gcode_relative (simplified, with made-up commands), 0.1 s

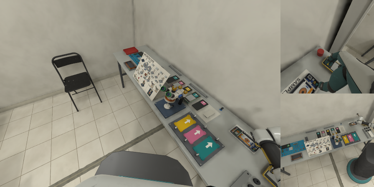R 289 -747 133, 27 -21 -94, -63 -78 -1, 59, tips 15 10 125, 23 83 126, 7 84 125, -10 41 66, -22 39 59. Base. Camera 68 -1 783, 65 7 -76, 10 -99 -1

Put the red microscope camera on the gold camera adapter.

G91 G1 X-0.4 Y0.1 Z0.2 A0.0 B0.0 C0.0 S58.7
M100 (base) -1.4 -16.6 -0.2
